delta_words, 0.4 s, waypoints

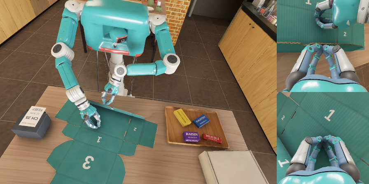R -133 770 403, 51 77 -39, -74 62 26, 2, tips 0 -10 123, 10 0 123, 0 6 122, -9 0 123. L -102 715 522, -34 80 -49, -72 -56 -42, 4, tips 0 8 123, 8 0 123, 0 -9 123, -9 0 123. Base. Camera 1636, 10 75 66, 99 -13 0

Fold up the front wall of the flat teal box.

R right 1 down 11 away 1 tipaway 0 open 18t500500500i499500500m500519506r500500500 L left 8 down 19 near 36 tipaway 5 cw 1 tipleft 3 open 1t500502500i501500500m500501500r501500500 B500500500
